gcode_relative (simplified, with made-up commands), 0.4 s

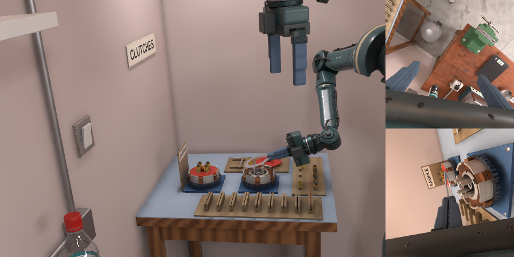R 348 -407 106, 88 -37 -30, -27 11 -96, 1. L 516 212 537, 0 0 -100, 0 100 0, 110. Base. Camera 823 1022 724, -14 -94 -31, -98 18 -9

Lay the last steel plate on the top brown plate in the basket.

T1 G91 G1 X-5.5 Y-1.0 Z-0.7 A-0.4 B-1.6 C-0.1 S0.0
